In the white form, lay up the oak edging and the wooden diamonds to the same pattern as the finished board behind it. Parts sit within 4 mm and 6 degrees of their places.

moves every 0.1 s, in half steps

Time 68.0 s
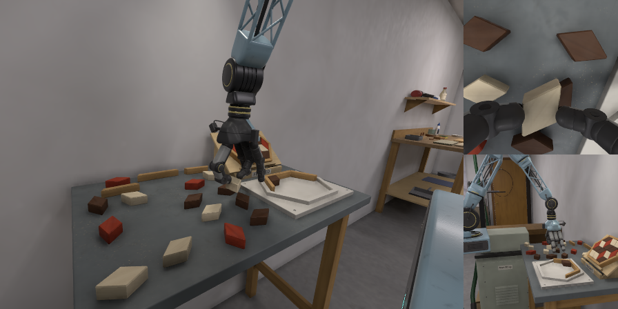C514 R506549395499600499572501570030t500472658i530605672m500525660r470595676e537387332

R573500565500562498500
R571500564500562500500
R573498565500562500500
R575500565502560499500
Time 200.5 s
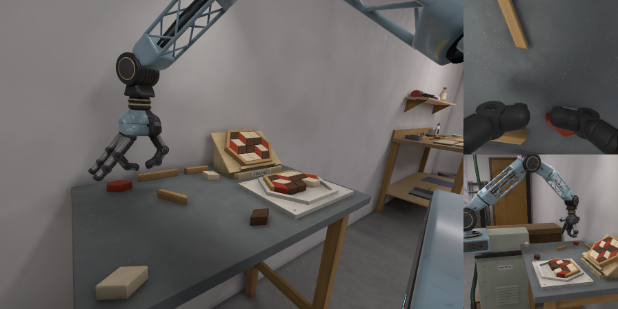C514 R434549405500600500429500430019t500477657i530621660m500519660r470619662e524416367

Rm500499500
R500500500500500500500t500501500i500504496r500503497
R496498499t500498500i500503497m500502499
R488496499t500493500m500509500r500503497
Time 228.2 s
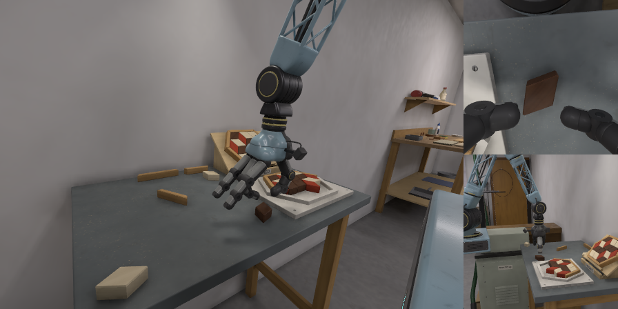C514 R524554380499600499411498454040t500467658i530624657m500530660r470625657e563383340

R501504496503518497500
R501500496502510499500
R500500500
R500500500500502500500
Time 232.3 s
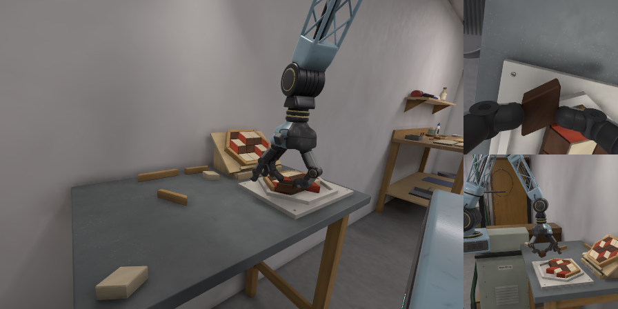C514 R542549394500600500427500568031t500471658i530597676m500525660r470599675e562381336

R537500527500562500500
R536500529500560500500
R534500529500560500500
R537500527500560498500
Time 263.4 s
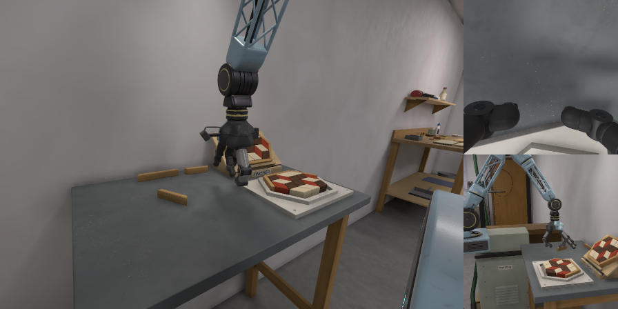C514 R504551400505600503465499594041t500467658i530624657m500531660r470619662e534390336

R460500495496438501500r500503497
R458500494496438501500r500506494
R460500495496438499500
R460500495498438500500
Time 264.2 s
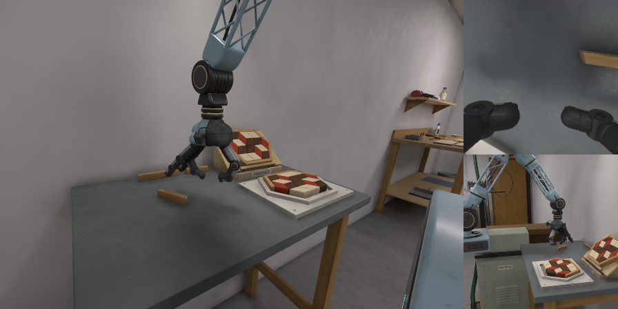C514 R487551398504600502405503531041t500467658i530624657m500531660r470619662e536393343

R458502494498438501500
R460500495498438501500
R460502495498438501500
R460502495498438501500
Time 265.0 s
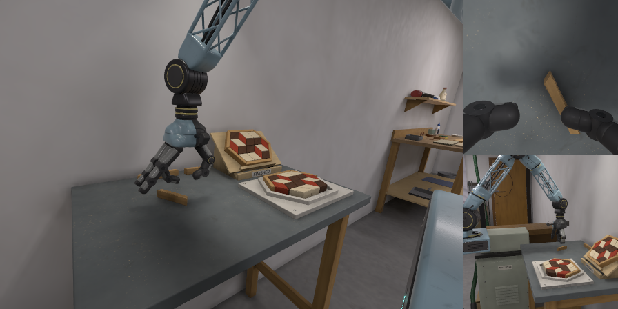C514 R470552395501600501420502440041t500467658i530624657m500531660r470619662e536398353

R462510495500440502500
R468510496498450501500
R476506498500462502500
R484504498500474500500
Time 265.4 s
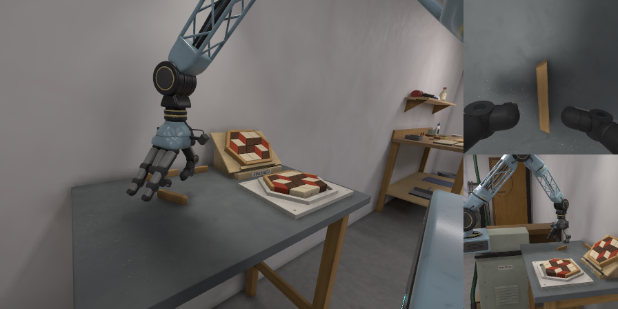C514 R462554394501600500451500413041t500467658i530624657m500531660r470619662e535402358

R490502498500484500500
R496502499
hold
hold
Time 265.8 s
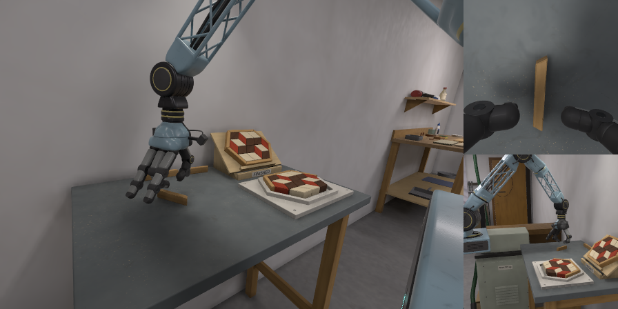C514 R460554394500600500461500408041t500467658i530624657m500531660r470619662e535403359

hold
R500516502t500502500m500498500
R500532502t500506500m500495500
R498536500t500509500m500491500
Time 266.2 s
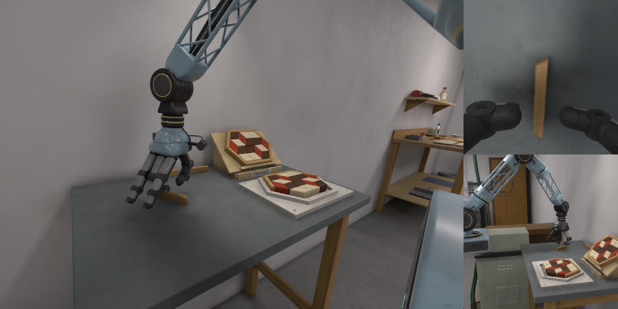C514 R460558394500600500460500408037t500468657i530624657m500529660r470619662e533405361

R500530500t500511500m500489500
R500522500t500500499i500499501m500498499r500505496
R500514500t500497500i500501500m500499500r500506495
Rt500499500m500498500
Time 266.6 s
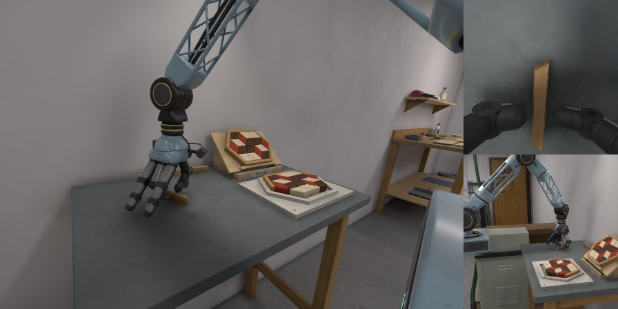C514 R460563394500600500460500408026t500473657i530625657m500522660r470622659e531407362

Rt500503500
Rt500505500m500497500
Rt500501500m500499500
Rt500502499i500498501m500496498r500498501
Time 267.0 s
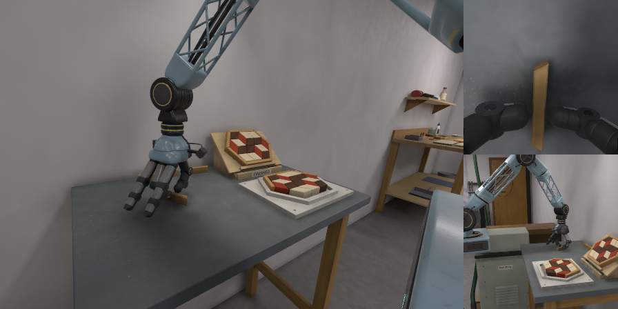C514 R460563394500600500460500408020t500476658i530624658m500519660r470624657e531407362

Rt500502500i500501499m500497500r500500499
Rt500504500m500496500r500501499
Rt500504501m500496501
Rt500504500i500503497m500496500
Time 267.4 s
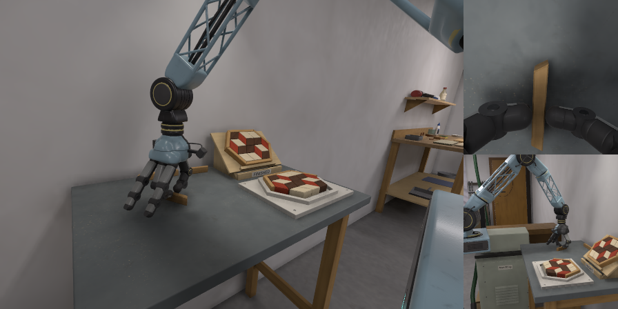C514 R460563394500600500460500408013t500479658i530623659m500515660r470625657e531407362

Rt500504500m500495500
Rt500504500m500495500
Rt500504500m500495500
Rt500500499m500499499
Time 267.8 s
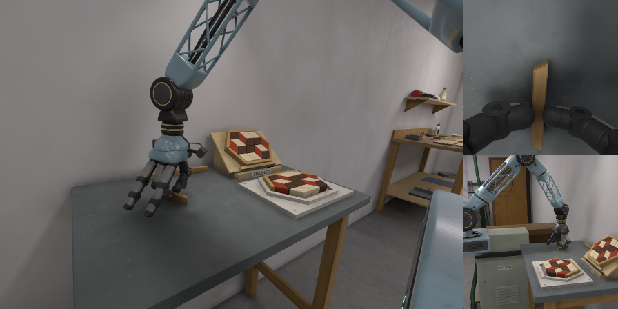C514 R460563394500600500460500408006t500482659i530621660m500512661r470625657e531407362

Rt500502498i500501499m500496497r500496503
Rt500503497i500496503m500494495r500493506
R500492500i500493506m500494497r500493506
R500482500t500504498i500492506m500493497r500492506
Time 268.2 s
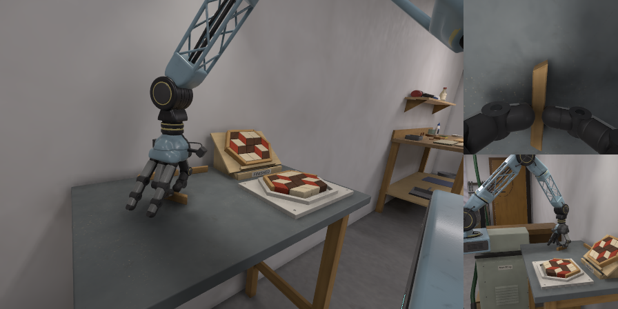C514 R460563394500600500460500408006t500482658i530615665m500511660r470619662e531407362

R502466500i500495504r500492506
R508452500i500496503r500492506
R534444504i500496503r500492505
R566446508i500497502r500492505
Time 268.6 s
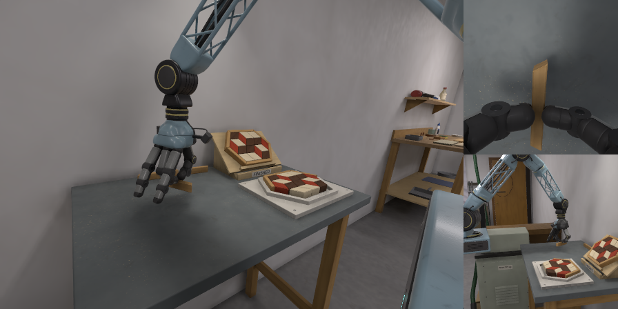C514 R463553394500600501460501408006t500482658i530610669m500511660r470610669e537401358

R597468509r500492505
R617490511r500492505
R624500513
R626500514
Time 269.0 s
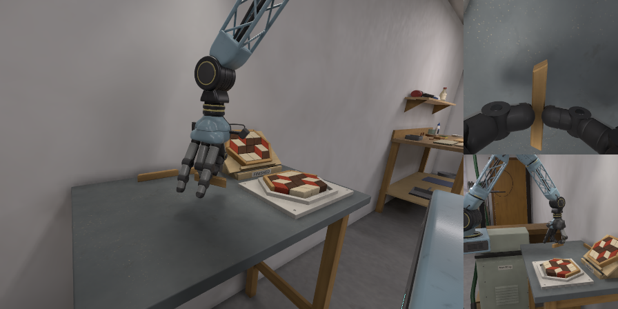C514 R490549397500600500460500408006t500482658i530606672m500511660r470600675e552393354

R624500513
R624500513
R624500513
R624500513
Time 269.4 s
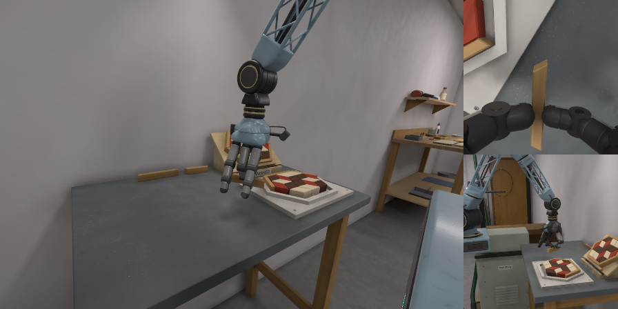C514 R517549400499600500460500408006t500482658i530605672m500511660r470599675e567388351

R625502511
R620504512500502498500
R602506510
R578506508
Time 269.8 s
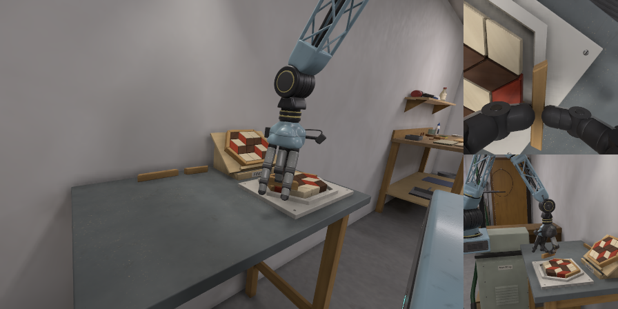C514 R539550402499600500460500408006t500482658i530605672m500511660r470599675e579385348

R552504506
R530502503
R514502501
hold
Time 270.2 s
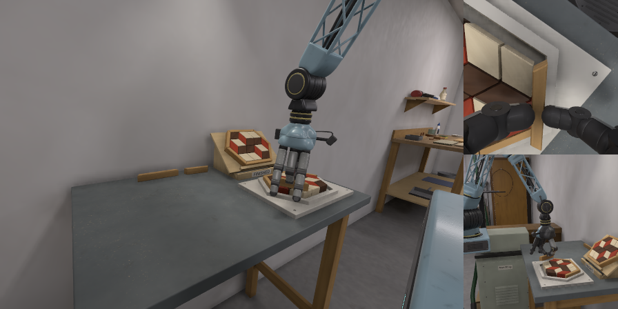C514 R547551403500600500460500409006t500482658i530605672m500511660r470599675e582385347

hold
hold
R499504498499500498500r500500499
R497510495499500496500t500503499i500503498m500495497r500501499
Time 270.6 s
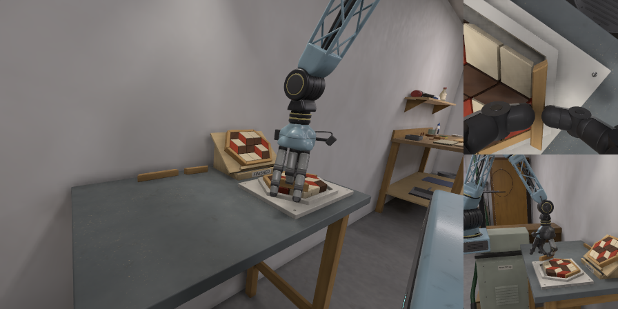C514 R547551403501600500460500408006t500482658i530605672m500511660r470598675e582385348

R497516497i500504497
R498520500i500505496
R501516504i500506496r500503498
R502510509i500507495m500496498r500504498
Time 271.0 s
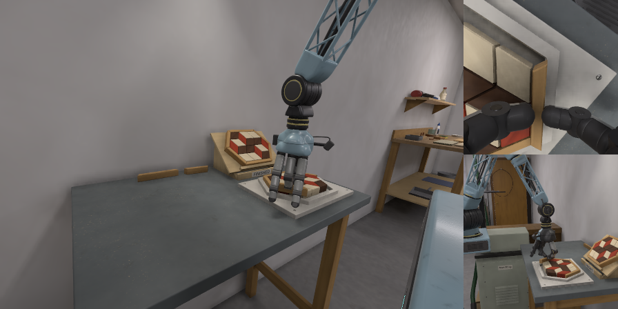C514 R547555403502600500460501408006t500482658i530607671m500511660r470601674e580387351

R501508506i500507495r500504497
R500508502i500505496r500504498
R500508502i500505496r500503498
R500508500
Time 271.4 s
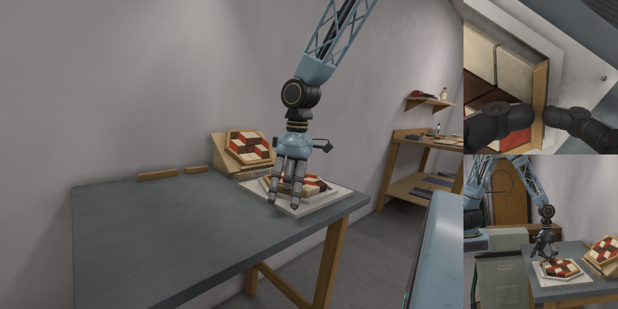C514 R547557404502600500460501409006t500482658i530608670m500511660r470605671e580388353

R500508500i500506496r500502499
R500506500
hold
Rt500502499
hold
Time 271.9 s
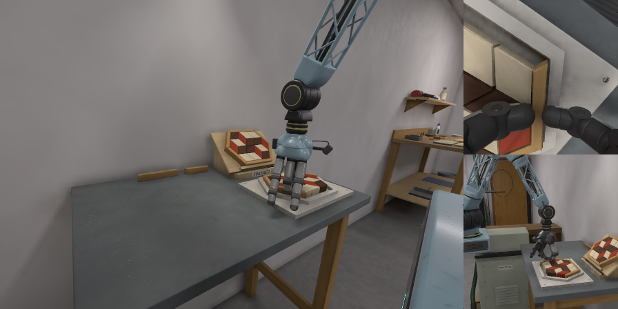C514 R547558404502600500460501409006t500482658i530614666m500511660r470607670e579389354

hold
Rt500501499m500498499
Rt500501500m500499500
Rt500499500m500501500
hold
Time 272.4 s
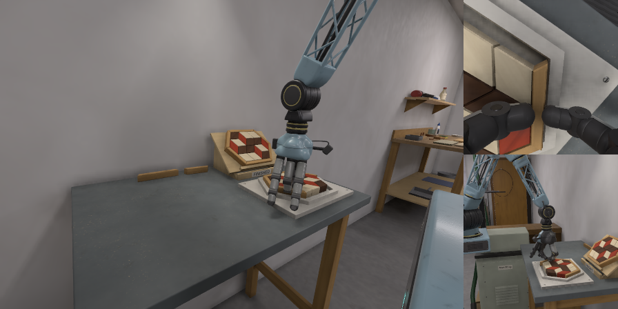C514 R547558404502600500460501409006t500482658i530614666m500511661r470607670e579389354

Rt500498500m500502500
Rt500496500i500504497m500506500r500507495
Rt500493500i500507494m500509500r500512492
Rt500491500i500506495m500511499r500513490
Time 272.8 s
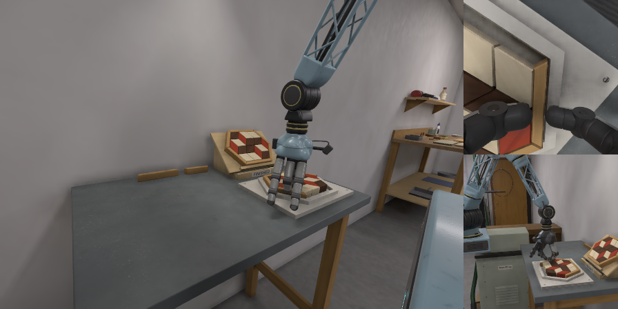C514 R547558404502600500460501409015t500478658i530617664m500517660r470613666e579389354

Rt500489501i500505496m500511500r500510492
Rt500489501i500508493m500511500
Ri500505496r500503497
Rt500493501i500504496m500504500r500503497
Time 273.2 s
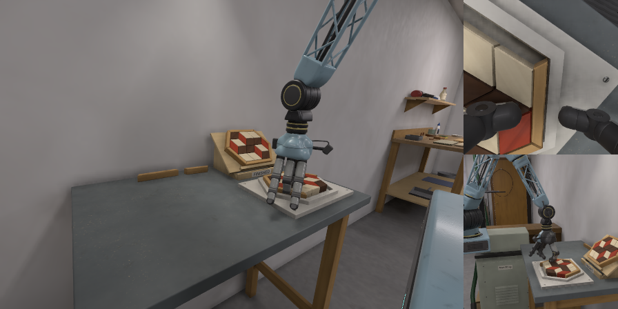C514 R547558404502600500460501409039t500467659i530622659m500529660r470619662e579389354

Rt500495501r500505496
Ri500502498r500509492
Rt500497500r500508493
Rt500498499r500504496
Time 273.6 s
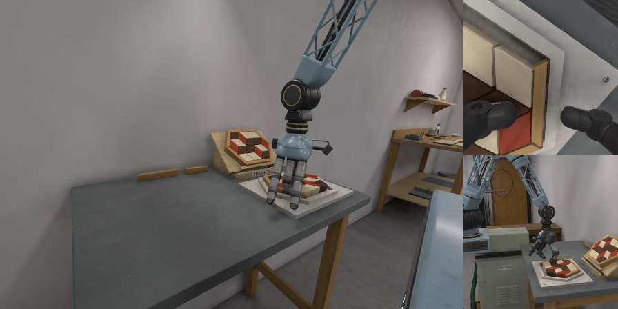C514 R547558404502600500460501409044t500463659i530625657m500530660r470624658e579389354

Rt500499499r500501499
Rt500502499
Rt500503500
Rt500504500
hold
